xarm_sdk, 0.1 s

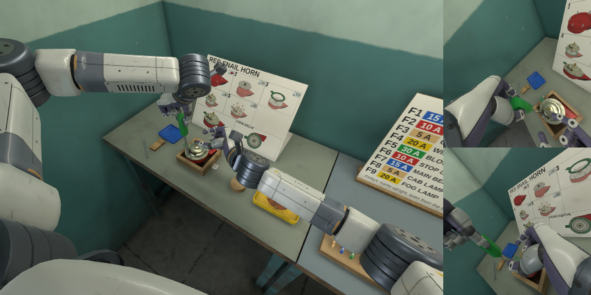R 534 282 164, -5 95 -31, 100 5 0, 22, tips 15 21 124, 15 73 125, 6 43 74, -10 40 66, -22 39 59. L 527 349 222, 1 1 -100, -34 -94 -1, 11, tips 15 -28 124, 15 -64 125, 6 -45 63, -10 -43 56, -22 -41 51. Base. Head 24 48. Camera 122 32 646, 61 27 -74, 41 -91 0
right.set_servo_cartesian([533.8, 282.1, 164.0, -179.6, -72.0, 92.5])
right.set_gripper_position(199)
right.move_thumb(15.0, 20.5, 124.4)
right.move_index(15.0, 73.0, 125.4)
right.move_middle(6.3, 42.9, 73.7)
right.move_ring(-10.0, 40.4, 66.1)
right.move_little(-21.7, 39.0, 59.2)
left.set_servo_cartesian([526.5, 349.1, 221.7, -179.2, -0.4, -19.9])
left.set_gripper_position(96)
left.move_thumb(15.1, -28.4, 124.2)
left.move_index(15.1, -63.7, 125.4)
left.move_middle(6.4, -44.8, 62.6)
left.move_ring(-9.9, -43.1, 55.7)
left.move_little(-21.7, -41.4, 50.7)
base.move(0.0, 0.0, 0.0)
head.move(24.0, 48.0)

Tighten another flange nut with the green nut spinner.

right.set_servo_cartesian([533.8, 281.8, 164.1, -179.6, -72.0, 92.4])
right.move_thumb(15.1, 20.1, 124.5)
right.move_index(15.0, 72.8, 125.4)
right.move_middle(6.3, 43.1, 73.9)
right.move_ring(-10.0, 40.5, 66.1)
right.move_little(-21.4, 38.9, 59.3)
left.set_servo_cartesian([524.4, 346.4, 220.7, -179.2, -0.3, -17.7])
left.set_gripper_position(0)
left.move_thumb(16.3, -46.5, 119.1)
left.move_index(18.0, -44.9, 118.5)
left.move_middle(6.4, -44.9, 62.6)
left.move_ring(-10.0, -43.4, 55.3)
left.move_little(-21.0, -40.6, 51.5)
head.move(23.9, 48.0)
